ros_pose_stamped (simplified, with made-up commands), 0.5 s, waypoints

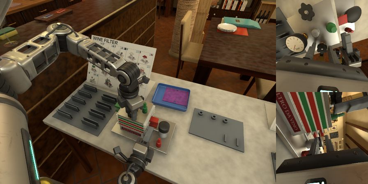R 426 80 96, 86 51 0, 1 0 100, 21. L 390 167 153, 0 1 -100, -5 -100 -1, 40. Base. Camera 192 -179 662, 40 59 -70, 82 -57 -1
right_pose: {position: {x: 0.4261, y: 0.0798, z: 0.0960}, orientation: {x: 0.350, y: 0.616, z: 0.615, w: 0.346}}
right_gripper: {position: 0.0214}
left_pose: {position: {x: 0.3902, y: 0.1671, z: 0.1527}, orientation: {x: -1.000, y: 0.026, z: -0.001, w: 0.003}}
left_gripper: {position: 0.0398}
base: {forward: 0.0000, left: 0.0000, turn_left: 0.000}

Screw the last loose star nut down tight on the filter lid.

right_pose: {position: {x: 0.4253, y: 0.0801, z: 0.0970}, orientation: {x: 0.350, y: 0.614, z: 0.617, w: 0.347}}
left_pose: {position: {x: 0.3900, y: 0.1673, z: 0.1527}, orientation: {x: -0.867, y: -0.498, z: -0.001, w: 0.001}}
